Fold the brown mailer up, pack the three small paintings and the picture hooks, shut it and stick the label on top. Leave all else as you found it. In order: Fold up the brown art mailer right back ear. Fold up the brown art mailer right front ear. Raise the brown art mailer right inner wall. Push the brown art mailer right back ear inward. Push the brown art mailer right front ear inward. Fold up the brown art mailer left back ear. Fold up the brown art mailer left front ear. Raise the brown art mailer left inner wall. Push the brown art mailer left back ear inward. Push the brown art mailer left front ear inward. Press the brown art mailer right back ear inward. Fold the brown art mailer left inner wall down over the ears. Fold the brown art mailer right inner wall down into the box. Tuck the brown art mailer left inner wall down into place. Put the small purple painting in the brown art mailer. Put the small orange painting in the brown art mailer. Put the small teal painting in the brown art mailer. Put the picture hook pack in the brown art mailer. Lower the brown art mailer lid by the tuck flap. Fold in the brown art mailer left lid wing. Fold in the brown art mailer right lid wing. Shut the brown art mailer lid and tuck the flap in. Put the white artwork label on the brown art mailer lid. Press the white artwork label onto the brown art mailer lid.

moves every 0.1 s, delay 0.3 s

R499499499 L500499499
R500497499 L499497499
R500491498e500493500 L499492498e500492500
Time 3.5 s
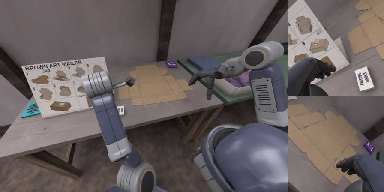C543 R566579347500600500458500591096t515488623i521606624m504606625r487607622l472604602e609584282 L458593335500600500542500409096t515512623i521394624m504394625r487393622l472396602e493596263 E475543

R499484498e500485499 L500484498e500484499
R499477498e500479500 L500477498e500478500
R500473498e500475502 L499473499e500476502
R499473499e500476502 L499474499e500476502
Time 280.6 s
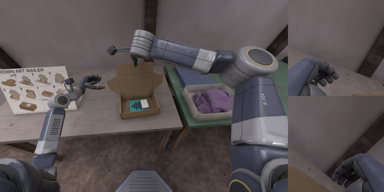C548 R486569377494593537483463591036t515522624i521572625m504572625r488573622l472575609e570539313 L432603371576544548546516413064t516492624i521414625m504414626r488413621l472411609e405619252 E500548

Re494540508
Re489543507
Re487542504 Le500500501
Re484542502
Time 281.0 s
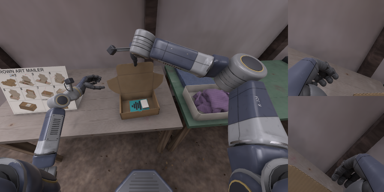C548 R486569377494593537483463591036t515522624i521572625m504573625r488573622l472575609e570545314 L432603371576544548546516413064t516492624i521414625m504414626r488413621l472411609e405619253 E500548

Re481539500 L501499499
Re478537498
R501499499e476535496
Re474532494
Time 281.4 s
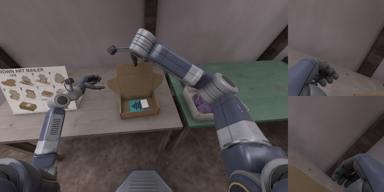C548 R486569377494593537483463591036t515522624i521572625m504573625r488573622l472575609e564563316 L432603371576544548546516413064t516492624i521414625m504414626r488413621l472411609e405619252 E500548

Re473529492
Re472527490
Re470524489
Re470521488
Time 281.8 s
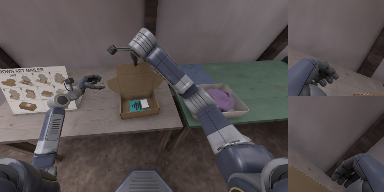C548 R487568377494593537483463591036t515522624i521572625m504573625r488573622l472575609e554578314 L432603371576544548546516413064t516492624i521414625m504414626r488413621l472411609e405619253 E500548

R501500499
Re493504497
hold
hold
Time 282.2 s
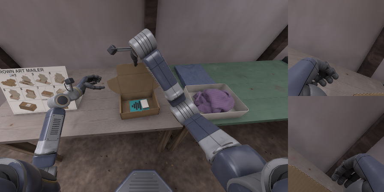C548 R486569377494593537483463591036t515522624i521572625m504573625r488573622l472575609e541589310 L432603371576544548546516413064t516492624i521414625m504414626r488413621l472411609e406619253 E500548

hold
R500505502 Lt499494500i500505500m500505500r500505500l500506500
R499512506 Lt499487500i500512500m500512500r500512500l500513500
R499517508 Lm500512500r500512500l500512500
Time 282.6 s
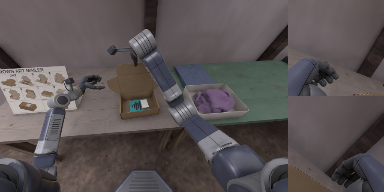C548 R487569377494593537483463591036t515522624i521572625m504573625r488573622l472575609e539590309 L432603371576544548546516413064t516492624i521414625m504414626r488413621l472411609e405619253 E500548

R499518508 Lt500498500i500501500m500501500r500506500l500504500
R499515505 Lt501488498i500506499m500503499r500504500l500503500
R500510503 Lt500498500i500504500m500503500
Lt500497500
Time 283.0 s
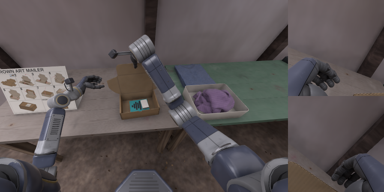C548 R486574380494593537483463591036t515522624i521572625m504573625r488573622l472575609e540592308 L432603371576544548546516413042t515481624i521424626m504425626r488425621l472423609e405619253 E500548

Lt501493499i500505499m500504499
R501499499 Lt500501501i501500500m500501500
Li500499500
hold
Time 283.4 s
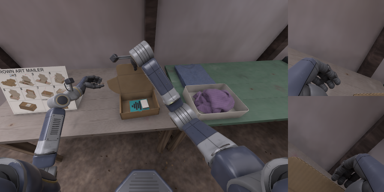C548 R485578382494593537483463591036t515522624i521572625m504573625r488573622l472575609e540594306 L432603371576544548546516413035t515478624i521428625m504427626r488427621l472425609e405619253 E500548

Lt500502500
L502499499
L503499499
hold
hold
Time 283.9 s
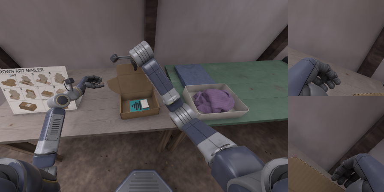C548 R485578382494593537483463591036t515522624i521572625m504573625r488573622l472575609e540594306 L432603371576544548546516413035t515478625i521428625m504428625r488427621l472425609e405619253 E500548

hold
Rt500504500i500495500m500495500r500495500l500494500
hold
Rt500504500i500495500m500495500r500495500
Rt500503500i500495500m500495500r500495500l500495500
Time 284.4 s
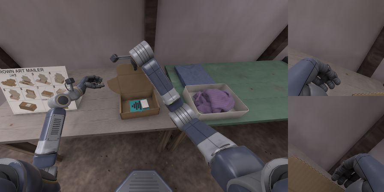C548 R485578382494593537483463591036t515522624i521572625m504572625r488573622l472575609e540594306 L433603371576544548546516413036t515478624i521428625m504428625r488427621l472425609e406619253 E500548

Rt500503500i500495500m500495500r500495500l500495500
Rt500503500i500495500m500495500r500495500l500495500
Rt500503500i500495500m500495500r500495500l500495500
Rt500503500i500495500m500495500r500495500l500495500
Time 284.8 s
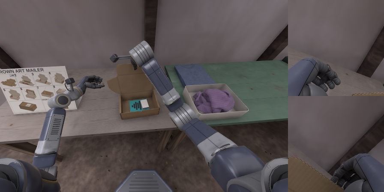C548 R485578382494593537483463591025t515526624i521565625m504566625r488566622l472568609e540594306 L433603371576544548546516413036t515478624i521428625m504428625r488427621l472425609e406619253 E500548

Rt500504500i500495500m500495500r500495500l501495500
Rt500504500i500495500m500495500r500495500l501495500
Rt500504500i500494500m500495500r500495500l500495500
Rt500504500i500494500m500495500r500495500l500495500
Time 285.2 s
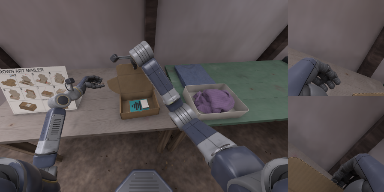C548 R485578382494593537483463591015t515530624i521559626m504559625r488560622l472561609e540594306 L433603371576544548546516413036t515478624i521428625m504428625r488427621l472425609e406619253 E500548

Rt499504500i500495500m500495500r500495500l500495500
Rt499504500m500496500l501500500
Rt500505498i500496498m500499499r500494500l501499500
Rt502517494i499490496m500497498l501499500
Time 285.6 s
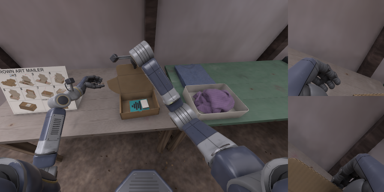C548 R485578382494593537483463591004t516534624i521553626m504553625r488554622l472556609e540594306 L433603371576544548546516413036t515478624i521428625m504428625r488427621l472425609e406619253 E500548

Rt503527488i499485493m501495496r501495498l500498499
Rt504529486i499486493m501494496r501493497l500498499
Rt503530487i498485493m501493497l500498499
Rt503529487r501494497
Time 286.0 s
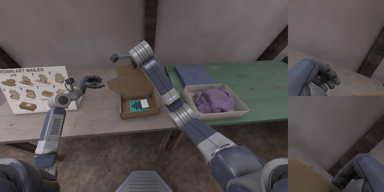C548 R485578382494593537483463591000t515536624i521550625m504551625r487550623l473555610e540594307 L433603372576544548546516413036t515478624i521428625m504428625r488427621l472425609e406619253 E500548

Rr502493497
hold
hold
R502499495503501501500
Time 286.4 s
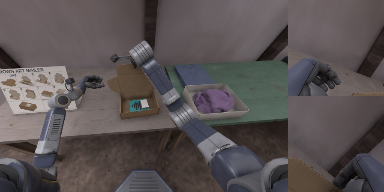C548 R485579382494593537483463591000t515537624i518549625m505550625r487550623l472554609e540594307 L433603371576544548546516413036t515478624i521428625m504428625r488427621l472425609e406619253 E500548

R503500490506501502500
R504501484508501502500
R505503481510501502500
R505506480514500503500
R504509481517500503500
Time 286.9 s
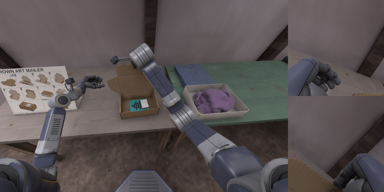C548 R486579380493591540483459590000t515537624i518549625m505550625r487550623l472554609e542597305 L433603371576544548546516413036t515478624i521428625m504428625r488427621l472425609e406619253 E500548

R504514482519501504500
R504518484520501504500
R504522487518501504500r501492496l500499500
R504526491516501503500
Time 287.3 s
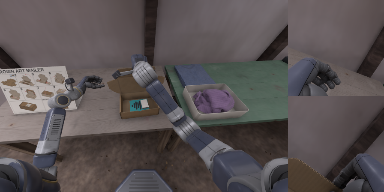C548 R487579373490581558485441579000t515537624i518550625m505550625r487550623l472554609e547609297 L433603372576544548546516413036t515478624i521428625m504428625r488427621l472425609e406619253 E500548

R504529495516501503500r501494497l501499500
R504530497516501504500
R504528498516501504500e508514464 L501499500
R503527499517501503500e511508476
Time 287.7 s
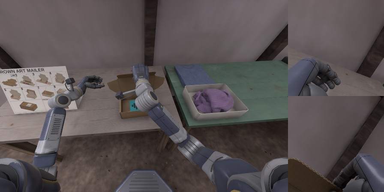C548 R488584367486560579489420559000t514538623i518550625m505550625r487550623l472554609e552623281 L432603372576544548546516413036t515478624i521428625m504428625r488427621l472425609e406619254 E500548

R503526502517500503500e509504486
R502526505516500503500t504530486m499494497r501496498l500499500
R501523506514500503500
R501521507511500503500
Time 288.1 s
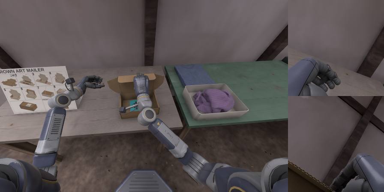C548 R488592366485536592493407536000t515537624i518549625m505550624r487549622l473553609e556629265 L433603372576544548546516413036t515478624i521428625m504428625r488427621l472425609e406619254 E500548

R501516506505499502500
R502511504t504529486i502483492m502490495l500499500
R503504501490500499500
R503496499482501498500
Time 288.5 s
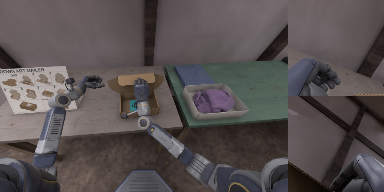C548 R488598367483512598497401511000t514537624i517551625m503553625r487550622l473553609e559629266 L432603372576544548546516413036t515478624i521428625m504428625r488427621l472425609e406619254 E500548

R503490498479500498500
R503488498479500497500
R502486500480500497500
R502485503481500497500
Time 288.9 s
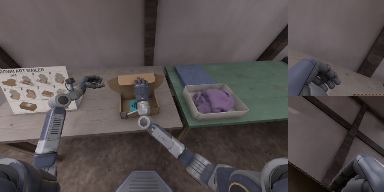C548 R488596367484519597496402519000t516537624i520551625m505552625r487550622l473552609e558629264 L432603372576544548546516413036t515478624i521428625m504428625r488427621l472425609e405619254 E500548

R501491502487499498500t502529486m499493496r501496498l500499500
hold
R501501499498500500500
hold
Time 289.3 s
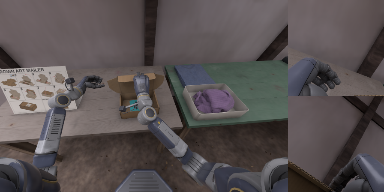C548 R488591366485542589493409541000t516537624i520550625m505551625r487550622l473552609e555628268 L433603372576544548546516413036t515478624i521428625m504428625r488427621l472425609e406619253 E500548

hold
R501501501502501501500t502525489i500486494m501494497r501497499
R501500501504501501500t501511497i500494498m501497499r500499500
R501500502507500502500t500499500i499500500m500501500r500501500
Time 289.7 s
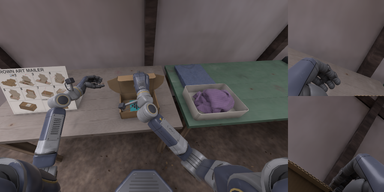C548 R488590366485549586491413548000t515537624i520550625m503551624r487550622l473551609e554628270 L432603372576544548546516413036t515478624i521428625m504428625r488427621l472425609e405619253 E500548

R500500502510500502500t499498500i498502500m499502500r500502500l500502500
R500500502510500502500t500497499i499504500m499503499r500504500l500504500
R500499502509500502500t500497500i500507501m500504500r500504500l500505500
R501499500506500501500t500491500i499513500m500512500r500513499l499514500
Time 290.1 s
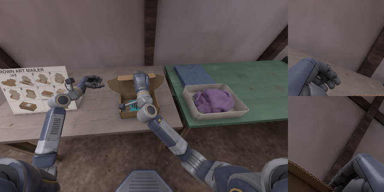C548 R488589366485543589492410543000t516536624i521551625m504551625r487550622l473551609e554628268 L432603372576544548546516413036t515478624i521428625m504428625r488427621l472425609e405619253 E500548

R502499497503500500500t500486501i500519499m500516501r500516500l499517501
R503496488t500489500i501514499m501513500r501512500l500516500
R506492478500499501500m501510501r500509500
R515492475496498504500t500498500r500505499l500505500
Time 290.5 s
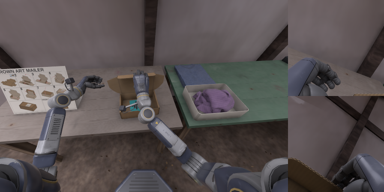C548 R488588367484532593494405531011t515532624i520558626m503557624r487556622l473557609e554629266 L432603372576544548546516413036t515478624i521428625m504428625r488427621l472425609e405619253 E500548

R524495479492496507500l500503500
R531498488489495509500r500502500
R534501495488494511500
R535502499487494512500
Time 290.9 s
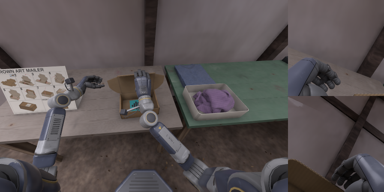C548 R491586360482533593496406533036t515521624i521572625m504572625r488571622l473573609e555631259 L432603372576544548546516413036t515478624i521428625m504428625r488427621l472425609e406619253 E500548

R535502499487494512500
R534502499487493512500
R534503499487493512500
R535503500486493512500
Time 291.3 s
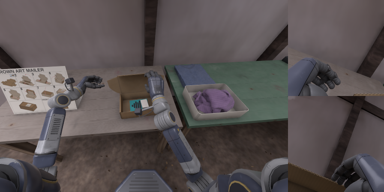C548 R504587357468545584507413549037t515521624i521572625m504573625r487573622l473575609e557632249 L432603372576544548546516413036t515478624i521428625m504428625r488427621l472425609e405619253 E500548

R538505504484492514500
R541507508482490516500
R541510519479489518500e534490529
R540513531478488520500e543483538
